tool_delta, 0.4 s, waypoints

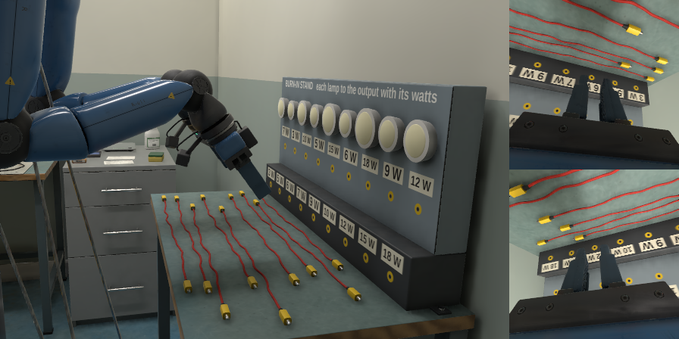R 18 217 868, 58 81 9, -14 0 99, 21. L -55 217 1125, 54 81 23, -39 0 92, 21. Base. Camera 361, 1 20 98, 100 -3 0

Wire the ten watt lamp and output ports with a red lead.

R470503552527498549500 L468574548473498450500 B500500500
